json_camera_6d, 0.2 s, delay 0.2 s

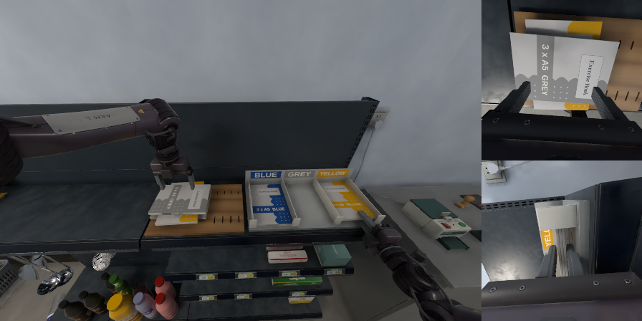R 451 209 602, -4 -52 85, 0 85 52, 16. L -235 95 598, 0 81 58, 100 0 0, 100. Base. Camera 1595, 0 -82 -58
{"right": {"position": [0.451, 0.209, 0.602], "rotation": [0.999, -0.021, 0.028, 0.003, 0.851, 0.524], "gripper": 0.016}, "left": {"position": [-0.235, 0.095, 0.598], "rotation": [-0.004, -0.583, 0.812, 1.000, 0.001, 0.005], "gripper": 0.100}, "base": [0.000, 0.000, 0.000]}

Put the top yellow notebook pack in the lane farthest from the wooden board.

{"right": {"position": [0.452, 0.222, 0.585], "rotation": [0.999, -0.022, 0.028, 0.004, 0.852, 0.523], "gripper": 0.016}, "left": {"position": [-0.225, 0.118, 0.618], "rotation": [-0.004, -0.582, 0.813, 1.000, 0.001, 0.005], "gripper": 0.100}, "base": [0.000, 0.000, 0.001]}
